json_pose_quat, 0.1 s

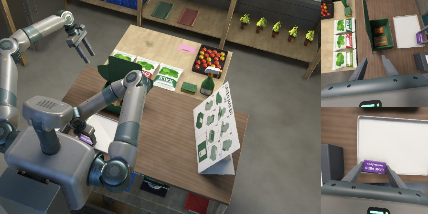R 387 80 27, 17 -3 -98, -14 -99 0, 84. L 761 226 246, 0 -44 -90, -100 -2 1, 55. Base. Camera -430 -503 1529, 61 15 -78, 32 -95 7
{"right": {"position": [0.387, 0.080, 0.027], "rotation": [0.008, 0.994, -0.071, 0.088], "gripper": 0.084}, "left": {"position": [0.761, 0.226, 0.246], "rotation": [0.163, 0.695, -0.682, 0.159], "gripper": 0.055}, "base": [0.000, 0.000, 0.000]}

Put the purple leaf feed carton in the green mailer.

{"right": {"position": [0.424, 0.078, 0.067], "rotation": [0.007, 0.994, -0.062, 0.088], "gripper": 0.082}}
